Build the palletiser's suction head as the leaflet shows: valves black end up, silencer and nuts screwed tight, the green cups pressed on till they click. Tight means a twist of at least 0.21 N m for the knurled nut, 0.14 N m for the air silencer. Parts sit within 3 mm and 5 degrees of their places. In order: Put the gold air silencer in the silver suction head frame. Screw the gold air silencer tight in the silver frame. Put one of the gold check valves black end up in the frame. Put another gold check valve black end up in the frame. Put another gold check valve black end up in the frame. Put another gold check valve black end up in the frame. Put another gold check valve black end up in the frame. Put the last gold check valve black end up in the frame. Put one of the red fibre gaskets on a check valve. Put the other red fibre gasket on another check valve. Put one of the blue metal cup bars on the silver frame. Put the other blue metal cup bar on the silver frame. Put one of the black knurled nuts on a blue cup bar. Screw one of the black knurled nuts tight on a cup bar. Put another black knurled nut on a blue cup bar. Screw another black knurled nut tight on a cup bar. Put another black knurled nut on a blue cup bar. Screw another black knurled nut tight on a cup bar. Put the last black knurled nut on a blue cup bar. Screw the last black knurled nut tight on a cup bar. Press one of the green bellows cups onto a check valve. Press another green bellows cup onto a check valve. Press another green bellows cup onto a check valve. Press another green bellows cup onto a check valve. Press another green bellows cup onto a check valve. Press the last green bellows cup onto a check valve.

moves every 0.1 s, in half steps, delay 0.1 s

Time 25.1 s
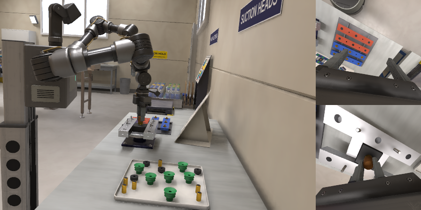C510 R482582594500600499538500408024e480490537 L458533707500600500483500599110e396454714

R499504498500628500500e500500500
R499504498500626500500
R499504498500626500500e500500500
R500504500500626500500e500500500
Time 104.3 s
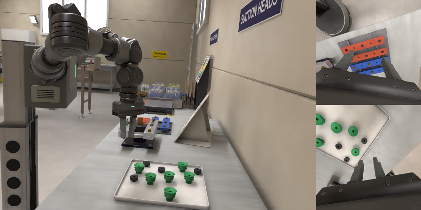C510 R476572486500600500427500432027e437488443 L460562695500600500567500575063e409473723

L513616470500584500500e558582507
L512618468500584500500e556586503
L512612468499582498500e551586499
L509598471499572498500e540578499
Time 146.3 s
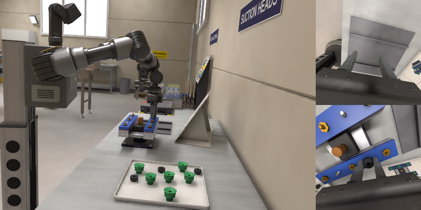C510 R498580606500600500529500596028e475488552 L476572700500600500600500492061e422487721

hold
hold
R500506500500550500500
R498506501500600500500
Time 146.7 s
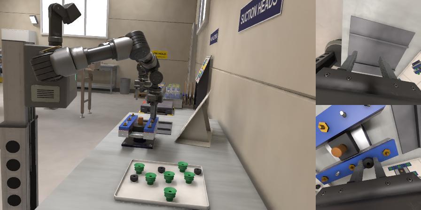C510 R498580606500600500541500591028e475489552 L476572700500600500600500492061e422487721

R497506499500624500500
R497506499500626500500e505514496
R497506499500626500500
R497506499500628500500e501506502
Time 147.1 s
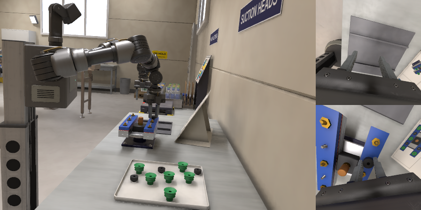C510 R498580606501600500596499527028e477492551 L476572700500600500600500492061e422487721

R497506499500628500500e499500503
R497506499500626500500e499500504
R497506499500626500500e501504502
R497506499500626500500e499502504
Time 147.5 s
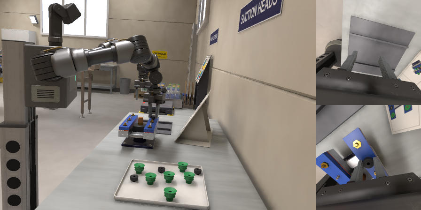C510 R498580606501600500581499441028e477492551 L476572700500600500600500492061e422487721

R497506499500626500500e499500503
R496506499500628500500e501504502
R496506499500628500500e501504502
R496506501501626502500e500502500
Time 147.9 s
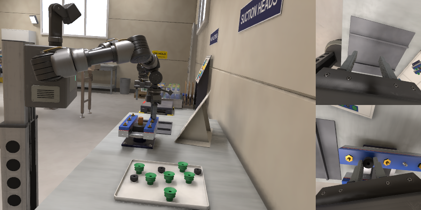C510 R498580606500600499504499400028e476492552 L476572700500600500600500492061e422487721

R496506501501626502500e501504497
R496506501500628500500e502506499
R496506501501626502500e501502497
R496506501503626501500e503506497
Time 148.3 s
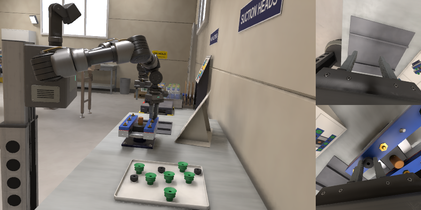C510 R498580606500600499425500434028e476492552 L476572699500600500600500492061e422487721

R496506501500628500500e501504497
R498506501500628500500e502506495
R498506501502628499500e503506497
R498506501500628500500e501504497
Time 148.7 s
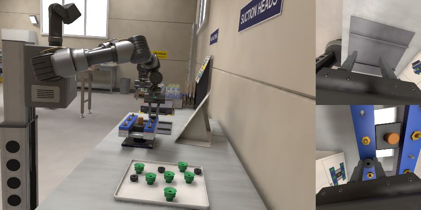C510 R498580606500600500402500519028e477493551 L476572699500600500600500492061e422487721

R498506501500626500500e501502497
R498506501502620499500e503506497
R498506501502596499500
R498506501500568500510
